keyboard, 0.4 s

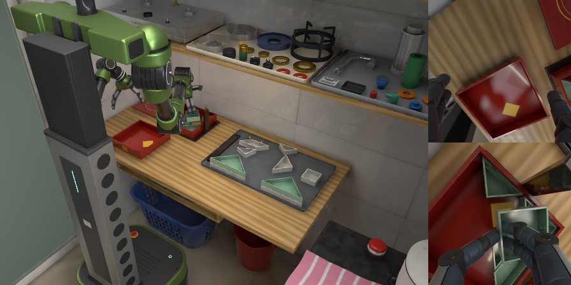R -125 1088 1779, 20 97 -16, 16 -19 -97, 0, tips 0 -7 144, 12 7 146, -12 6 147. L -447 1007 1724, 0 100 0, 94 0 33, 126, tips 0 75 145, 12 -74 147, -12 -74 147. Base. Camera 1183, 0 59 81, 100 1 0

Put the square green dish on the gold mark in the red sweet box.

R> d4 f2 w11 thumb 0 -1 1 index 0 -1 0
